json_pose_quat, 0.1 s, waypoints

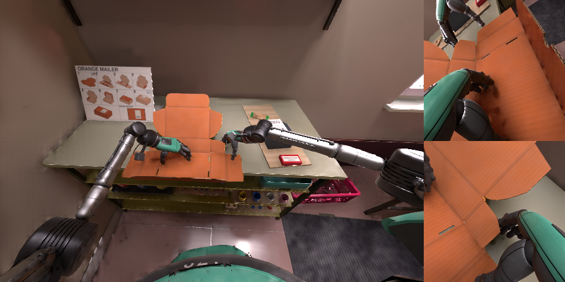R 515 -139 40, -7 20 -98, 96 27 -1, 83, tips 15 -2 125, 20 96 125, 4 96 125, -13 96 122, -28 97 106. L 501 104 15, 1 -2 -100, -8 100 -2, 96, tips 16 11 123, 21 -105 124, 4 -106 125, -13 -107 122, -28 -104 102. Base. Head -7 44. Camera 105 -9 550, 68 -9 -73, -12 -99 1
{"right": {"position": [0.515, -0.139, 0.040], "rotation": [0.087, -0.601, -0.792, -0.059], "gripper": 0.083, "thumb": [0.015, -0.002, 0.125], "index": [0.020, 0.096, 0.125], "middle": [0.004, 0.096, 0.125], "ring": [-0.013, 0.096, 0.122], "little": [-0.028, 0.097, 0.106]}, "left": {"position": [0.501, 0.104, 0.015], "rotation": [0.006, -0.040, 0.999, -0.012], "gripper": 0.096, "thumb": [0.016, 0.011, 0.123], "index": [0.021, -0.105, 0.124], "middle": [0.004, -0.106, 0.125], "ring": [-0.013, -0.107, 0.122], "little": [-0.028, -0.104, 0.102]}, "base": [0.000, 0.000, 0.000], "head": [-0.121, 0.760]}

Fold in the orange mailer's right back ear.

{"right": {"position": [0.481, -0.114, 0.059], "rotation": [0.056, -0.661, -0.747, -0.040], "gripper": 0.068, "thumb": [0.015, 0.010, 0.126], "index": [0.020, 0.089, 0.126], "middle": [0.004, 0.090, 0.125], "ring": [-0.013, 0.089, 0.122], "little": [-0.028, 0.091, 0.108]}, "left": {"position": [0.500, 0.105, 0.001], "rotation": [0.003, -0.041, 0.999, 0.006], "gripper": 0.087, "thumb": [0.016, 0.007, 0.123], "index": [0.022, -0.105, 0.124], "middle": [0.002, -0.103, 0.127]}, "head": [-0.113, 0.757]}
